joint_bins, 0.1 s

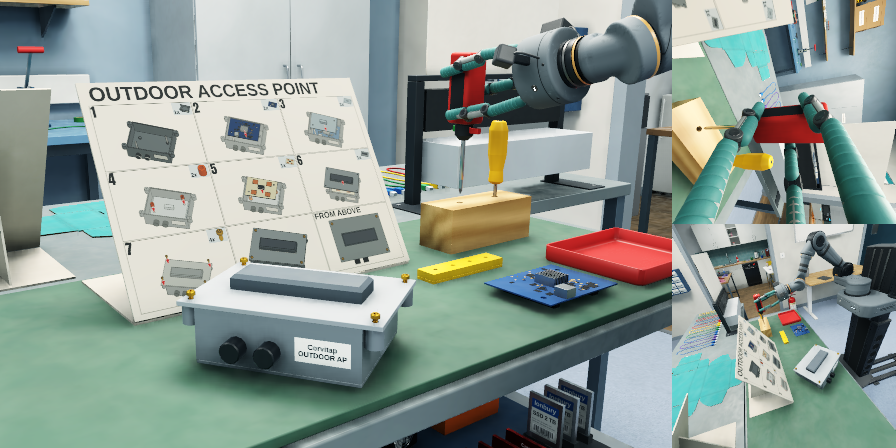R joints 88 -93 40 117 23 -63 75, 688 -121 257, 97 1 -23, 19 50 85, 59. Torso joints 801. Camera -75 696 314, 77 -59 -24, -60 -80 1

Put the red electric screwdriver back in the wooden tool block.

128 128 129 128 128 127 128 89 128
